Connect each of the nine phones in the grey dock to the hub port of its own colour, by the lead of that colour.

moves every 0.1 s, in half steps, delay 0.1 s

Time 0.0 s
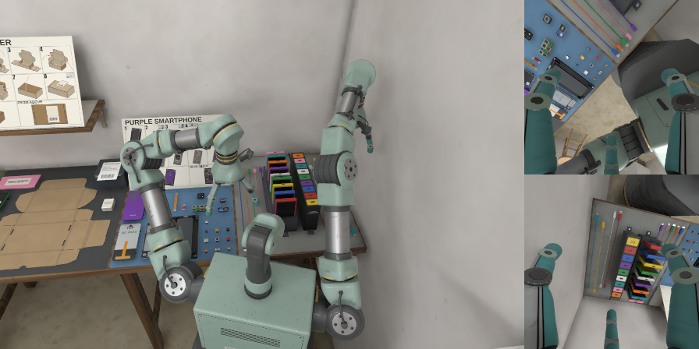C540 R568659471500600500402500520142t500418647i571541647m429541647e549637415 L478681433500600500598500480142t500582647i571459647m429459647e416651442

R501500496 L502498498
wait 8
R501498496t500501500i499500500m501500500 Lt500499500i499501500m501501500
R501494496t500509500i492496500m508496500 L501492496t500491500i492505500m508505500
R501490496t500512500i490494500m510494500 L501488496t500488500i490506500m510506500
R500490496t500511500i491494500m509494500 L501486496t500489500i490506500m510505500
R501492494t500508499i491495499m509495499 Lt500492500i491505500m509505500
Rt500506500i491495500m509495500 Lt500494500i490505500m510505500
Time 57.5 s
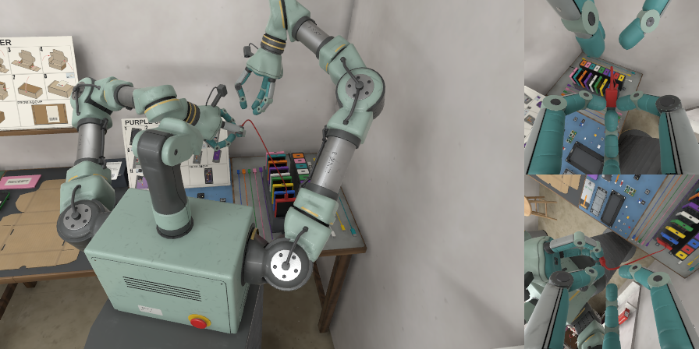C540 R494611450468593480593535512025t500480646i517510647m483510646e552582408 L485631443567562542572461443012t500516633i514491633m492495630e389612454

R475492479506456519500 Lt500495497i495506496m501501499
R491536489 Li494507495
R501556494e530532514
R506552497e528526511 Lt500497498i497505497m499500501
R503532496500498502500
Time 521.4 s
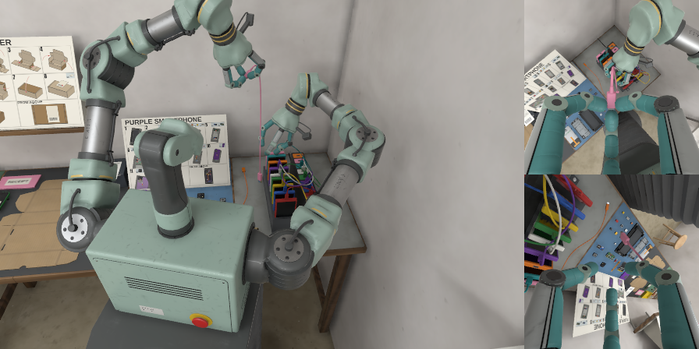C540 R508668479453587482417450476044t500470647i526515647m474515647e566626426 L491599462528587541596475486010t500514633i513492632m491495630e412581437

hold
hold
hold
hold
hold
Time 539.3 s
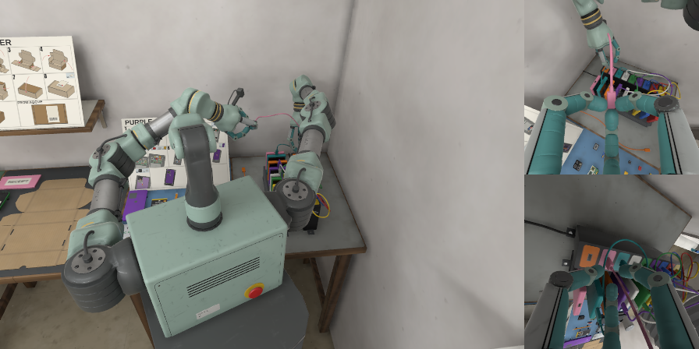C540 R541701528504594466494467406026t500479647i518510647m483510647e546636477 L492658494566562543573461444009t500514633i513492632m493496629e401645427

R474388501536464518500 L497496494
R457392477530446529500 L495494493502500498500
R442396455525428535500 L493490491
R434398442521420540500 L489486489503500494500e492520497
R429398436519414542500 L484484488505500493500e490520497
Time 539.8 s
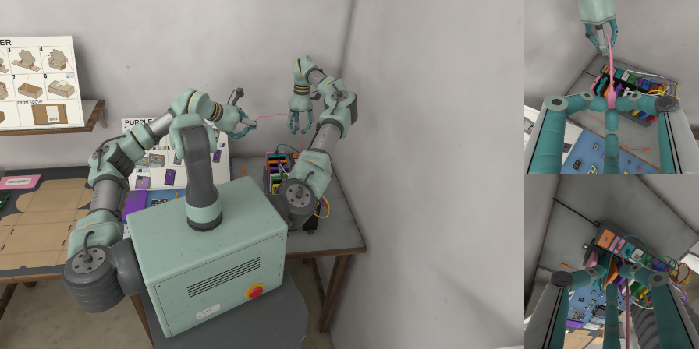C540 R536681530497599488519489402025t500480647i517510647m483510647e561624469 L492658494566561543573460444009t500514633i513492632m493496629e401646427

R427398433519414542500 L482482488505500491500e483522494
R427400433519412542500 L482482488505500491500
R427400433519412542500 L484482486505500491500
R429402434517412542500 L484484488505500493500
R429402436517412542500 L487486490505500493500i495507495m500499501
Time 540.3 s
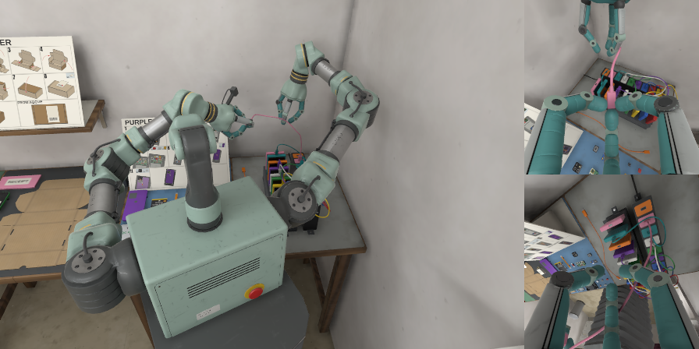C540 R522662518475597494569513429025t500480647i517510647m483510647e571620462 L489655492569556545571458443009t500514633i513492632m493496629e397649426

R429402436517412542500 L491488491
R428400437519412542500 L495492493
R428400437519412542500
R428402437519414542500
R430412440517416540500
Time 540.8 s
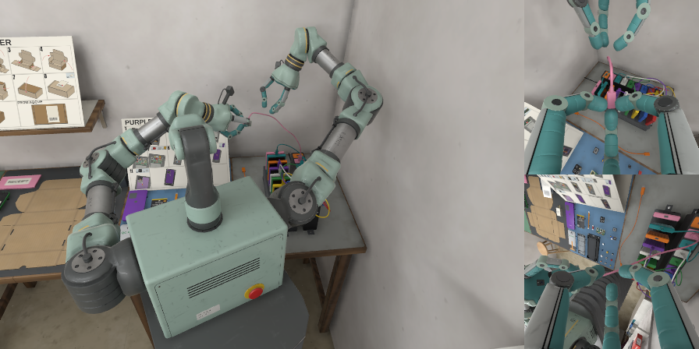C540 R508643506456588484589541481025t500480647i517510647m483510647e571616461 L488653491571553546570458442009t500514633i513492632m493495630e395650425

R434428444515422538500
R448468456512440529500
R464508468509460521500
R479540480505478511500
R491548489 Lm500501500
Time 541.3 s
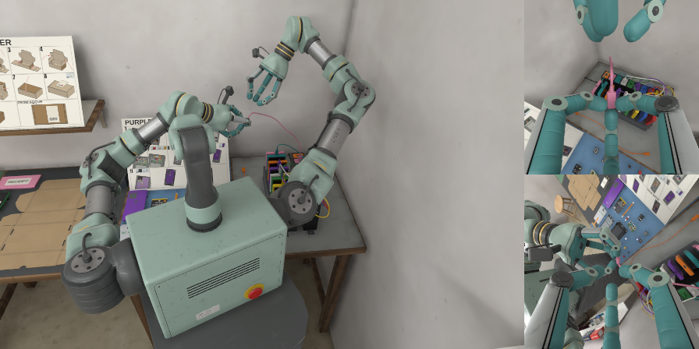C540 R496632496448579469576560526025t500480647i517510647m483510647e566614463 L488653491571553546570457442009t500514633i513492632m493495630e395650425

R497538494
R500522496
R498508496
hold
hold
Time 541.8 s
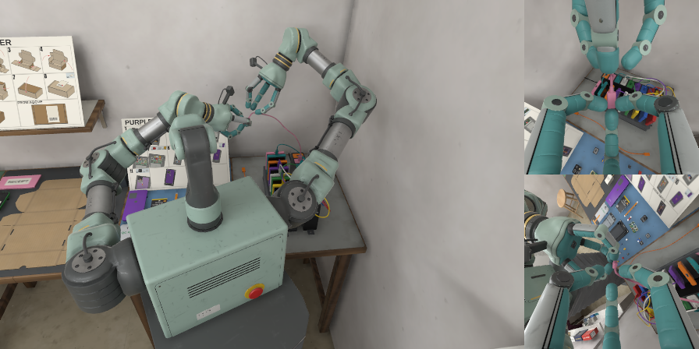C540 R495639496447578467573562530025t500480647i517510647m483510647e568618463 L488653491571553546570458442009t500514633i513492632m493496630e395650425

hold
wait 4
R500498498
hold
hold
hold
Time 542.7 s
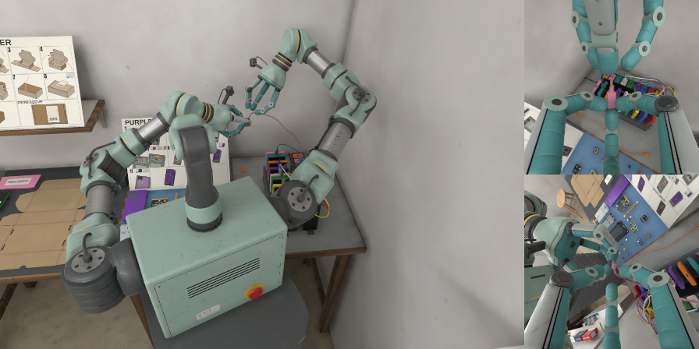C540 R495639496447578467573562530025t500480647i517510647m483510647e568618464 L488653491571553546570458442009t500514633i513492632m493496630e395650425

hold
R495504495t500505500i495497500m504497500
R491512491
R486524486500498498500t500502499i498498499m502498499
R484532484t500505498i494496497m507496497
R484532484t500502499i497498499m503498499
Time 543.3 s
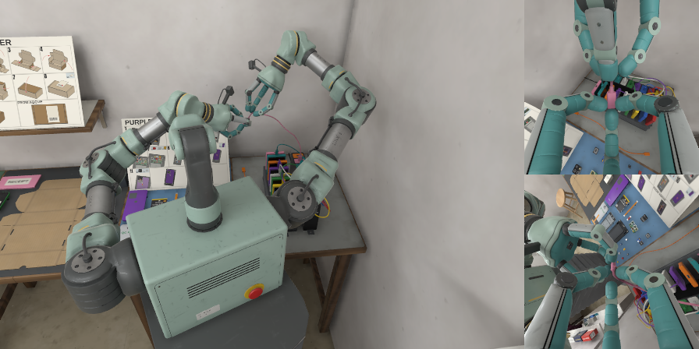C540 R494642495447578467573561530016t500484646i514508646m486508646e568619464 L488653491571553546570458442009t500514633i513492632m493496630e395650425

R486528486t500505498i494496497m506497497
R491516489t500506498i492495496m508496496
Rt500506498i492495496m508496496
Rt500504498i494497497
Rt500499503i506504504m497502504 Lt500496497i496506496m500500499
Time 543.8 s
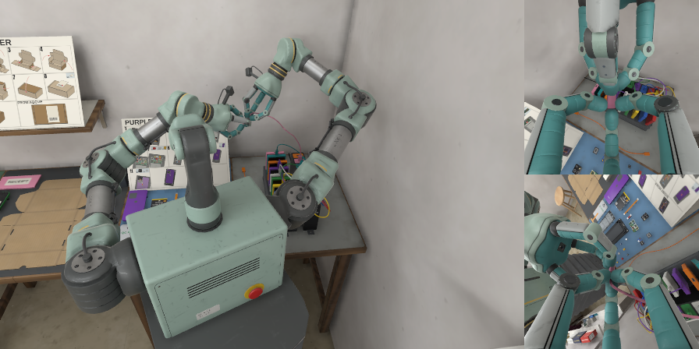C540 R492646494448579467573561530001t500490644i507503643m493504643e569622464 L488653491571553546570458442009t500514633i513492632m493496630e395650425

Rt500496502i504503503m495503503 Lt500495497i495507496m501500499
Rt500500501i499500500m500500501 Li495507495m502501498
Rt500506497i491495496m507496496 Li495506496m501500500
Rt500508496i489494494m510494494 Li495507495m501500499
Rt500503501i503502502m501499502
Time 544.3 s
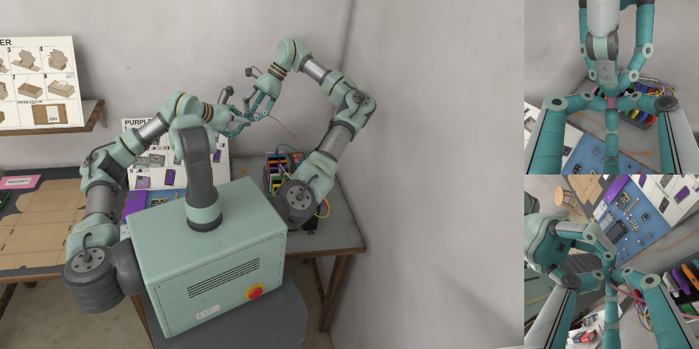C540 R492647494448579467573561530002t500491645i508504645m493504645e569622464 L488653491571553546570457442009t500514633i513492632m493496630e395650425

Rt500500502m497502502
Rt500501500i498500500m501499500
Rt500505497i491495496m506496496
Rt500503498i494497498m505497498
hold
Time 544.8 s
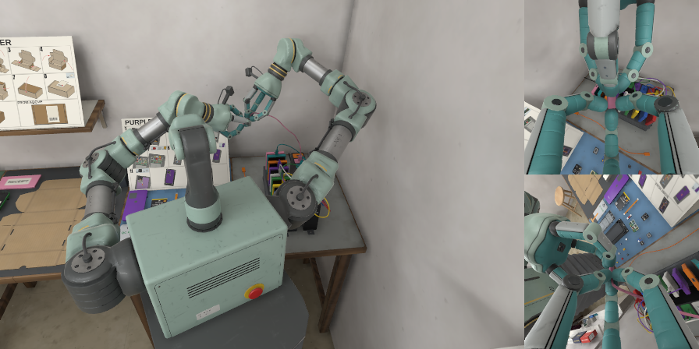C540 R492647494448579467573561530001t500492646i508504646m493504645e569622464 L488653491571553546570458442009t500514634i513493632m493496629e395650425

hold
Ri495498498
hold
Lt500497498i497504498m500501500
Lt500499500i499501500m500501500
Lt500501500i501499500m499499500
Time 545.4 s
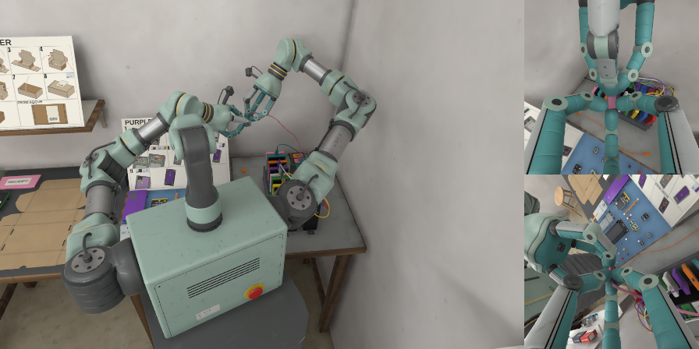C540 R492647494448579467573561530001t500492646i508504646m493504646e569622464 L488653491571553546570458442009t500514634i513492632m493496629e394650425

Lt500503500i503499500m498498500
Lt500505500i504498500m496497500
Lt500505500m495497500
Lm494497502
Lt500501499
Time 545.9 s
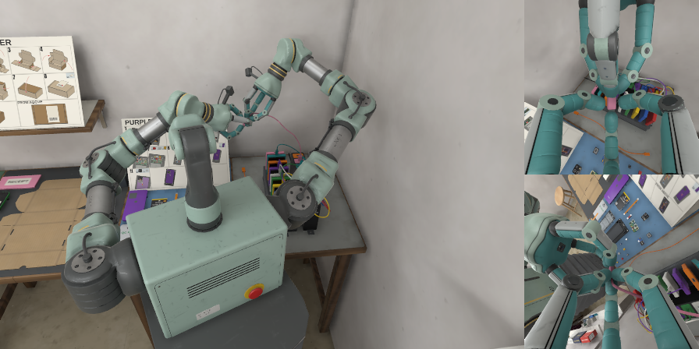C540 R492647494448579467573561530001t500492646i508504646m493504646e569622464 L488653491571553546570458442018t500519634i516491632m489493629e395650425

Rt500503498i495497497 Lt500499499m496498502
Ri494497497m505497497
Li500500501m498499502
hold
R500494496
R504488500
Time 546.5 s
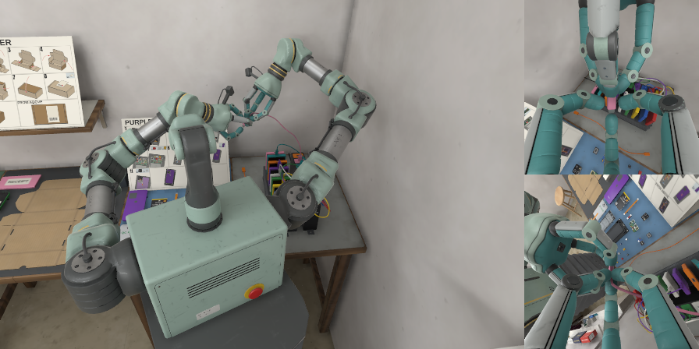C540 R492647494448579467573561530001t500491646i508504646m493503646e569622464 L488653491571553546570458442022t500519633i517490633m484490633e395650425

R513478504500502498500
R524468513498506496500 L495498493500498500500
R531466522495518493500e495476495 L488502485496492500500
R534482528492538487500 L470508470486480502500
R533502534490558481500 L452516452476466503500
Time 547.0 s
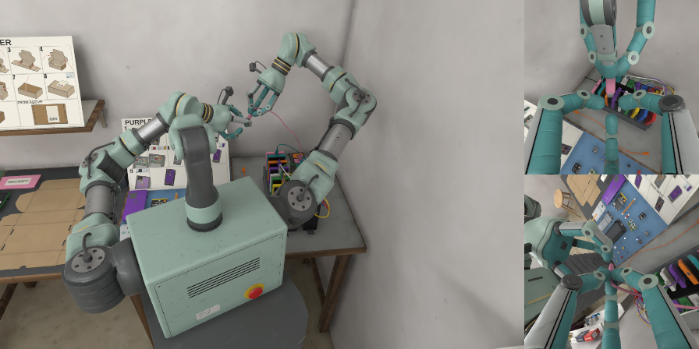C540 R496643496448579468576560526001t500491646i508504646m493503646e568620464 L487654490570554547571457444022t500519633i517490633m483490633e394650425

R531522536485576476500 L433524434466452504500
R527532537484584472500 L420532421460442503500
R525538539482590470500 L413534416456438504500
R525540539482590470500 L409536415454436504500
R525540541482592470500t500505498i493497497m506497497 L407536415454434506500e457466477
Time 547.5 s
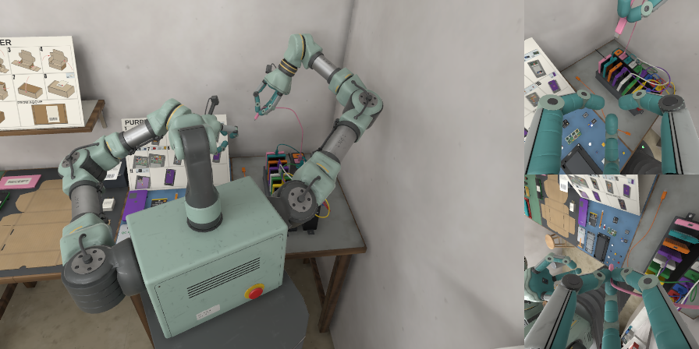C540 R502648505450586486586546479001t500491646i508504646m493503646e572620461 L473660478552567553584450481022t500519633i516490633m483490633e384647421

R525540541482592470500e494496503 L407536415452434506500
R525540541482592470500 L409536415452434506500
R523540541482592470500i493497496 L409534415452434506500
R523540541482592470500t500505498i492496496m507497496 L409536415452434506500
R523542541482592468500 L407538415452434506500
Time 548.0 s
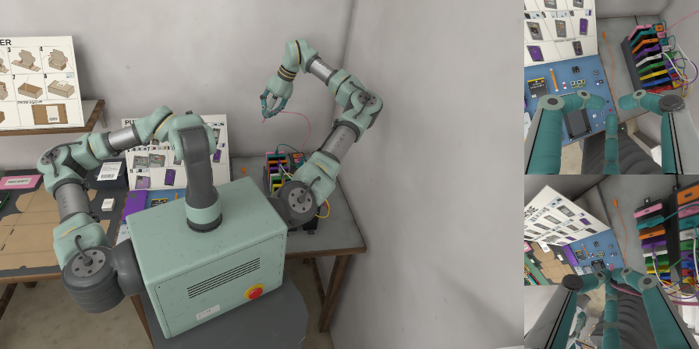C540 R507656514465594501563525427001t500491646i508504646m493503646e572620461 L455667462527584547582454534022t500519633i516490633m483490633e376640416

R524542543482592468500t500506498m507496496 L407538415452434506500
R524542543482592468500t500506497i491496495m508496496 L407538417454434506500e465500474
R524542543482592470500 L407536417454434506500
R524542543484590470500t500507497i491495495 L407536417454434506500
R521544542484588470500i490495495m508496495 L407536417452434506500
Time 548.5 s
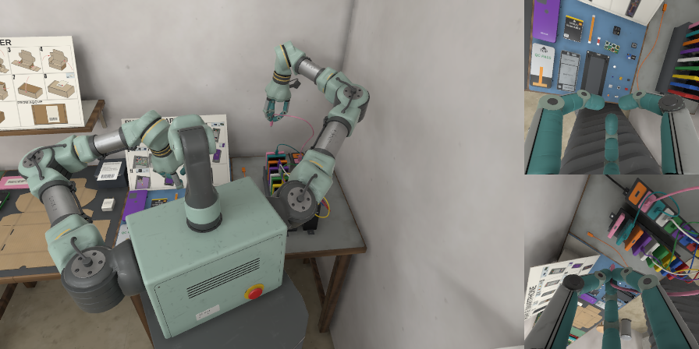C540 R512665523487599503512505401000t500492646i508504646m493503646e565618465 L436676446508596526558474577022t500519633i516490633m483490633e368637411

R521552538487578473500m509496495 L414534422456440505500
R516570528489562479500t500507496i489495494 L427530435462450505500
R510588519492542485500i489494494m510495495 L445522450472462503500
R507604507m510495494
R504606501t500508496 L486504484492488501500
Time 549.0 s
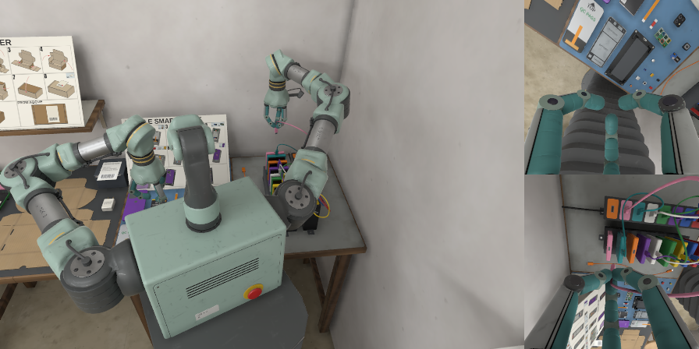C540 R516678530503600497468498405000t500492646i508504647m494503646e554621471 L422682432500600502528498596022t500519633i516490633m483490633e360640404

R502596498
R500576496
R499548494i488495493m511495494
R497526494
Rt500507496
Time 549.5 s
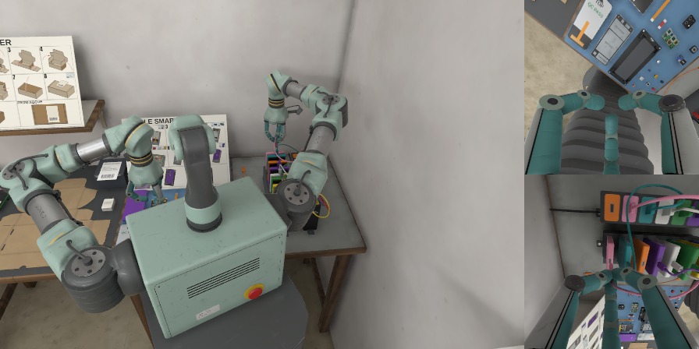C540 R517695530504600496466498406000t500494646i508503646m493503646e554630473 L421682431500600500524500597022t500519633i516490633m483490633e359641403

hold
hold
hold
hold
R500506496502490500500
